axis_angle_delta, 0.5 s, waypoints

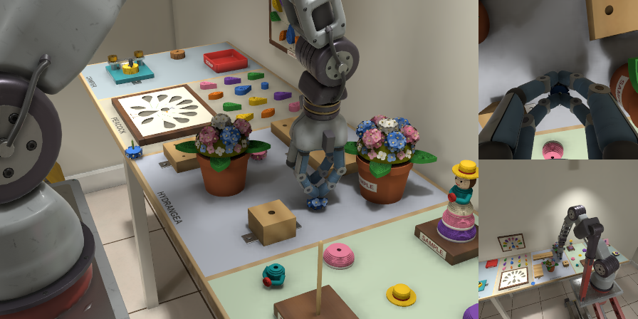R 757 192 43, 2 14 -99, 99 -17 -1, 0, tips 18 -6 147, 18 6 148, -18 7 147, -18 -3 147. Base. Camera 304 -577 585, 33 81 -48, 92 -39 -4

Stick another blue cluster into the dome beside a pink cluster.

position: 0.6 3.3 -1.5; thumb: 0.0 0.5 -0.2; index: 0.0 -0.7 -0.3; middle: 0.0 -0.3 -0.2; ring: 0.0 0.1 -0.2
base: 0.0 0.0 0.0
